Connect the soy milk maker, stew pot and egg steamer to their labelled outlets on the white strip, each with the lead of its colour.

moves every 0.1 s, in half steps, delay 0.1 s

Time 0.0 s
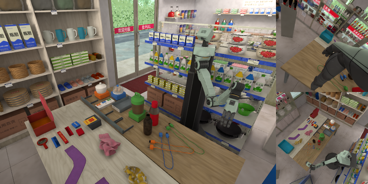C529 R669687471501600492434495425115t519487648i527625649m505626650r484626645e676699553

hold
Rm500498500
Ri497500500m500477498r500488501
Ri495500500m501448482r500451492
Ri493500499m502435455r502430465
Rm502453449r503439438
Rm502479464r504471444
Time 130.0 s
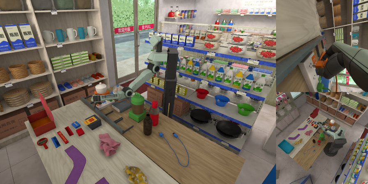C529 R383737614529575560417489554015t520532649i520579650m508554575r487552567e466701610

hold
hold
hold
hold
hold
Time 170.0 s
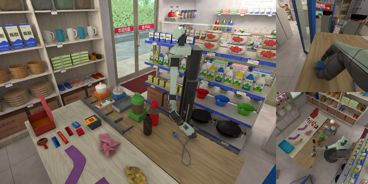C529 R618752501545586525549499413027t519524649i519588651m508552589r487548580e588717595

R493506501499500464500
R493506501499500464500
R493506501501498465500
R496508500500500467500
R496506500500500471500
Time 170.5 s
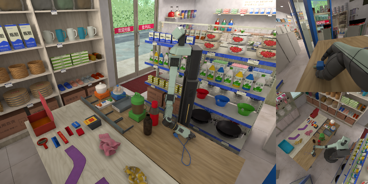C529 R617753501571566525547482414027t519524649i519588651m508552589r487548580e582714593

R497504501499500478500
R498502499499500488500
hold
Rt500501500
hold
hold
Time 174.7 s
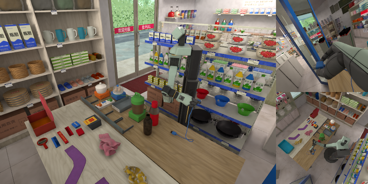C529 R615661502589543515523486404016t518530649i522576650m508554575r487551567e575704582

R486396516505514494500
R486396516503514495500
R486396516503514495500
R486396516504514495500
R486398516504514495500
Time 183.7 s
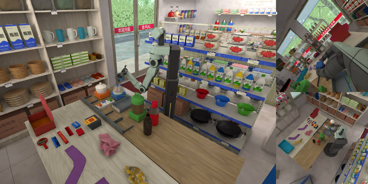C529 R445681650538511408408497462016t518530649i522576650m508554575r487551567e514726676

R455514483533516500500
R455514483532518502500
R457514484532518502500
R457514482532516502500
R457516482532516502500
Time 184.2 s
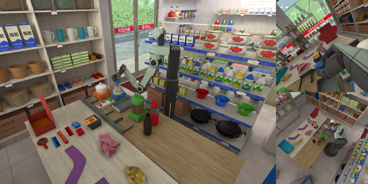C529 R432686645524540411403506476016t518530649i522576650m508554575r487551567e506723677

R457516482534518503500
R460516481534518503500
R462514482532518502500
R462516482532518502500
R461516480532518502500
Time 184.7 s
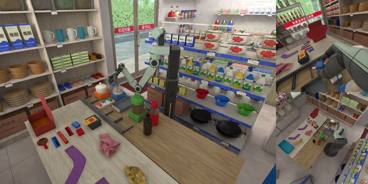C529 R420692641510566425401510495016t518530649i522576650m508554575r487551567e498720672

R463516480531518504500
R465516480533520504500
R467514480533520504500
R470514479532518502500
R472514480532518502500
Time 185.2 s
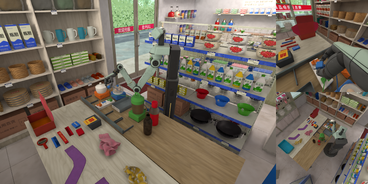C529 R409697637497586448401506515016t518530649i522576650m508554575r487551567e493718662

R474514481532520502500
R478512481530520501500
R482512481531518499500
R483512483534518498500
R485512484532520497500
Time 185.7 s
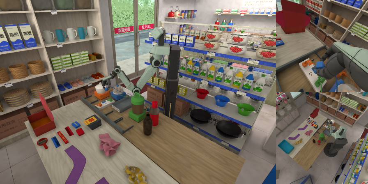C529 R403702633490597477406499534016t518530649i522576650m508554575r487551567e490716649

R488512483530520496500
R490514484531518495500
R489516482532518493500
R489520482532520493500
R488526483531518490500
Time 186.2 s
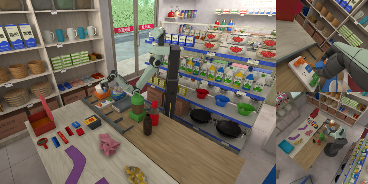C529 R400706630495599508413491549016t518530649i522576650m508554575r487551567e488713636

R488528483530518488500
R490534484530518488500
R490538484530516488500
R491542487530516488500
R492544490529514489500
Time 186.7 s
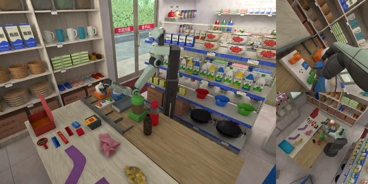C529 R397715626510592537421485560016t518530649i522576650m508554575r487551567e485708625

R493546490529512489500
R494548493529512489500
R497554497529510489500
R499560502526506492500
R497556505515502496500
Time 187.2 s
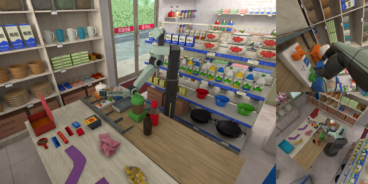C529 R396728626525576559427475563016t518530649i522576650m508554575r487551567e481701618

R497548505505500498500
R497528503
R499508502500500500500
hold
hold
R500506500500498500500
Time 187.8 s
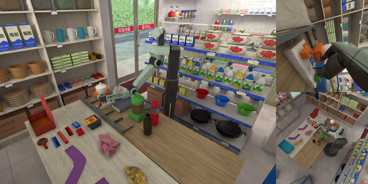C529 R396736627527573563427473562016t518530649i522576650m508554575r487551567e480699617

R500510500501496498500
R501510498503496499500
R501510498503496499500
R501510498
R500510500
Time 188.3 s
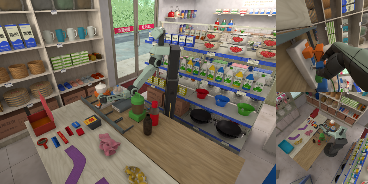C529 R396739627525572565425472560016t518530649i522576650m508554575r487551567e481700617

R500510500
R500512500
R500512500
R500510500
R499512502
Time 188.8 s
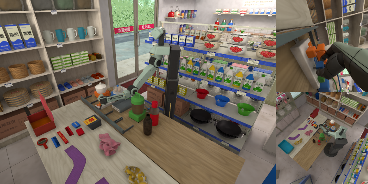C529 R396742626525572565425472560016t518530649i522576650m508554575r487551567e481700617

R499514502
R501516503
R501516503
R501518503
R501522503
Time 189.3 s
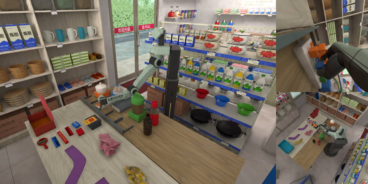C529 R396744626525572565425472560016t516530649i522576650m508554575r487551567e480699617

R503524503
R503528503499498497500
R503532503
R502536505
hold
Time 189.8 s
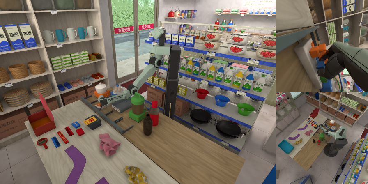C529 R396744626524572565425471559014t514532648i521578650m508554575r487551567e480698616

hold
hold
R501536507
R501538507
R501538507
hold
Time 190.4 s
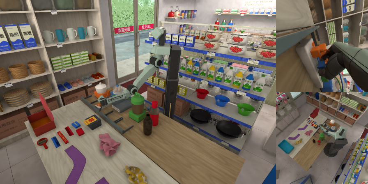C529 R396745625524572565425471560013t511534647i520579650m508554575r487551567e479698616

hold
hold
R500540509
R502544510
R502544510
hold
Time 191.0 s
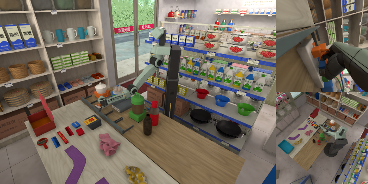C529 R396746625524572565425471560012t510535647i520579651m508554575r487551567e479697616

hold
R500540509
R500546509
hold
hold
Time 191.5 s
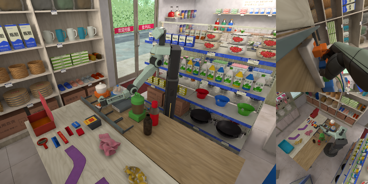C529 R396747625524572565426471560012t509536646i520580651m508554575r487551567e479697615

hold
R499522506501498498500t513521495i505472491m500500502r500501501
R497504501500500500500t512510499i503485495m500499506r500499505
R498502499t510497502i500500499m500499510r500498510
R498502499t509493502i499505499m500499511r500499508
R500496504490496493500t510493502i498506500r500499507
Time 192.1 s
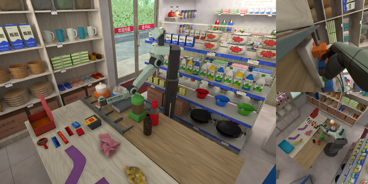C529 R396746625525573564427471561013t511534647i521580650m508553581r487550572e479698616

R503490508479494488500t511493502i498505500m500499504r500499504
R504488511475494486500t510494501i499503500m500500502
R504486511476494489500
R503490508485498493500t499500500
Rt496502500
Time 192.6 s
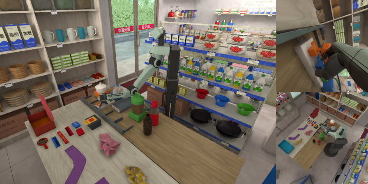C529 R396743627529580552422489561025t524525649i519586650m508552589r487548580e482703621

Ri500499500
R500502500500500500500
Ri500498500
Rt499503500
Rt500506500i501495500
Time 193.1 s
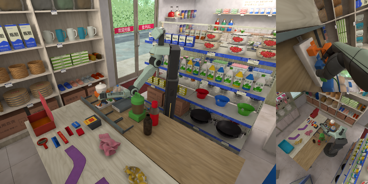C529 R397743627530581551421491561023t520527649i520586650m508552589r487548580e482703622

Ri501495500
Rt500506500i501495500
Rt500501500i500495500
Rt500507498i500494499
Rt502522493i503479494m500500497r500501497
Rt503535487i506467487m500500496r500500496
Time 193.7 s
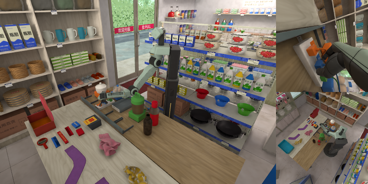C529 R397743627530581551421491561015t520532649i520580650m508552589r487548580e482703622

Rt504539485i507463485
Rm500500496r500500497
Rm500500496r500500497
Rm500500496r500500497
R499502502t504539485i507464485m500500496r500500497
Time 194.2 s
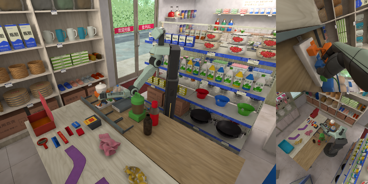C529 R397743627530581550422491561012t520534649i520579650m508553583r487549574e482703622

R499504502m500500496r500501497
R501510503
R501514503m500501497r500501497
R501518503
R502522505
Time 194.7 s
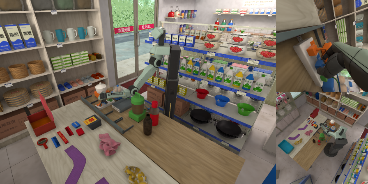C529 R397743627530581550422491562012t519534649i520579650m508553578r487550570e481703622

R502524505m500501499r500501498
R502528505
R504530506
hold
hold
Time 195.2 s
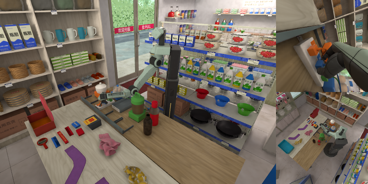C529 R397744627529581550422490562013t518535648i520579650m508554576r487551567e481703622

R500516504t505534487i506467487m500499501r500501501
R497504501500500500500t503517495i503483495m500501504r500499505
R498502499t502498499i500502499m500497508r500498509
R498498499t501491500i499509500m500499507r500499508
R495470496498498499500t501490500i499510500r500499507
